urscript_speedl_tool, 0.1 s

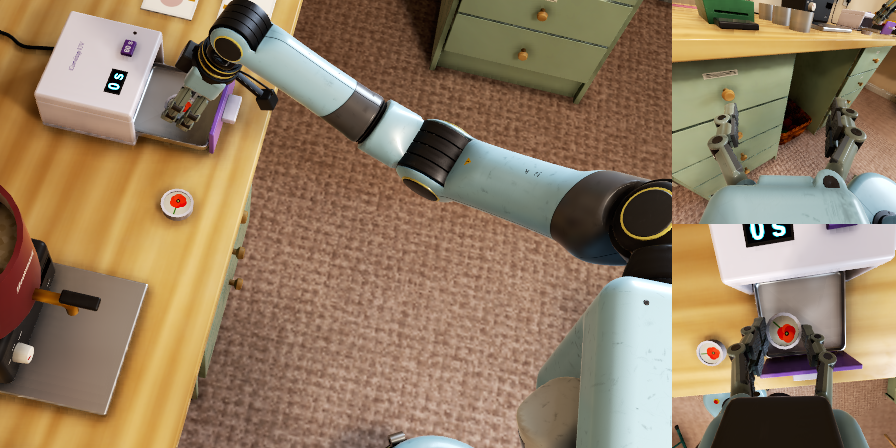R -97 1156 801, -37 93 9, 28 1 96, 45. L 1 1269 -37, -67 14 73, 73 -9 68, 104. Camera 1997, 11 88 46, 99 -12 0

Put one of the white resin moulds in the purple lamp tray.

speedl(in_tool([0.044, 0.110, 0.014, -0.16, 0.03, 0.20]), a=5) # right
rq_move(152) # right
speedl(in_tool([0.000, 0.000, 0.000, 0.00, 0.00, 0.00]), a=5) # left
rq_move(0) # left
